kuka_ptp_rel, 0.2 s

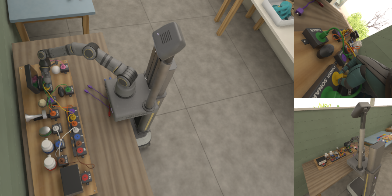R joints 48 68 33 56 10 73 -129, 542 -169 62, 21 5 -98, 1 100 6, 2, tips 6 29 103, 13 48 105, 5 38 52. Torso joints 578. Base. Camera 416 757 1556, -29 -40 -87, -93 31 17

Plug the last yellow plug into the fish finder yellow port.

PTP_REL {A1 -0.01, A2 -0.14, A3 0.02, A4 -0.30, A5 0.01, A6 0.40, A7 0.14}
GRIP(0.0)
SET_thumb({thumb_x -0.7, thumb_y -4.0, thumb_z 3.0})
SET_index({index_x -0.6, index_y 3.8, index_z 3.3})
